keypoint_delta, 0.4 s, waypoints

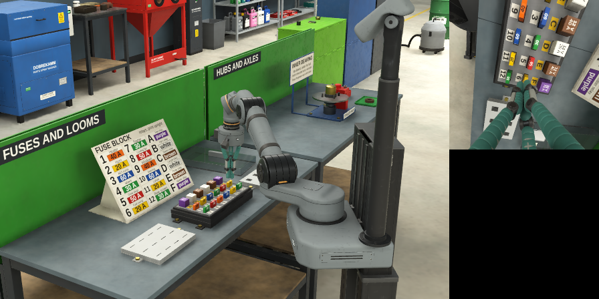R 20 962 2310, -2 100 1, -89 -2 -45, 2. Base. Camera 1875, 0 35 94, 100 0 0

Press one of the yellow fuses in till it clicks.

R496504501500500497508500499 B500499500
